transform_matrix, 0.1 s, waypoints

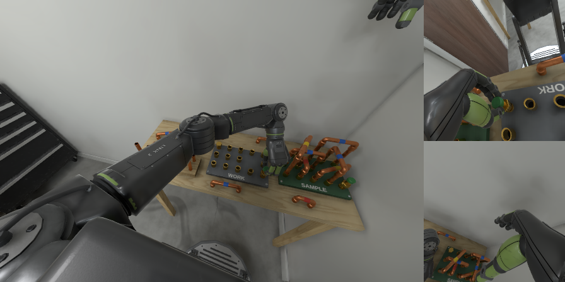R 552 -183 522, 0 0 -100, 100 -4 0, 96, tips 15 -12 123, 21 106 124, 4 106 125, -13 107 122, -28 104 102. L 458 -88 64, 0 0 -100, 89 45 0, 17, tips 16 -30 124, 23 -62 125, 6 -61 125, -10 -43 56, -22 -42 51. Base. Camera 100 23 559, 64 22 -74, 32 -95 0
right matrix: 0.038 0.999 -0.005 0.552 0.999 -0.038 -0.001 -0.183 -0.002 -0.005 -1.000 0.522; gripper: 0.096; thumb: 0.015 -0.012 0.123; index: 0.021 0.106 0.124; middle: 0.004 0.106 0.125; ring: -0.013 0.107 0.122; little: -0.028 0.104 0.102
left matrix: -0.455 0.891 -0.001 0.458 0.891 0.455 -0.001 -0.088 0.000 -0.001 -1.000 0.064; gripper: 0.017; thumb: 0.016 -0.030 0.124; index: 0.023 -0.062 0.125; middle: 0.006 -0.061 0.125; ring: -0.010 -0.043 0.056; little: -0.022 -0.042 0.051
base: 0.000 0.000 0.000

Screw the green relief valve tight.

right matrix: 0.037 0.999 -0.005 0.551 0.999 -0.037 -0.003 -0.182 -0.003 -0.005 -1.000 0.522
left matrix: -0.240 0.971 0.004 0.459 0.971 0.240 0.009 -0.088 0.007 0.006 -1.000 0.064; gripper: 0.002; thumb: 0.016 -0.058 0.113; index: 0.021 -0.047 0.120; middle: 0.005 -0.046 0.118; ring: -0.010 -0.043 0.055; little: -0.021 -0.041 0.051
